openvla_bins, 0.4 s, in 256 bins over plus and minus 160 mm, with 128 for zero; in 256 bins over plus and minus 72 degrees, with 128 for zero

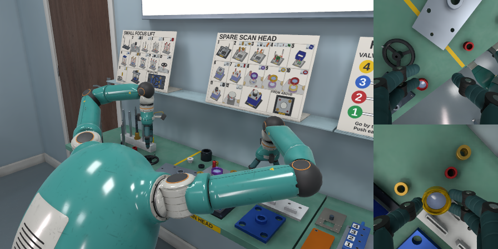R 303 202 1110, -1 84 54, 99 -5 9, 36, tips 0 -27 145, 12 26 146, -12 26 146. L -172 78 1248, -1 94 33, 8 33 -94, 48, tips 0 33 145, 12 -32 147, -12 -32 146. Base. Camera 651, 0 -94 -34

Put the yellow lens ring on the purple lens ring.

63 85 105 116 117 122 44 128 128 128 128 128 128 128 128 128 128 128 128 128 128 128 96 128 128 128 128 128 128 128 128 128 128 128 128
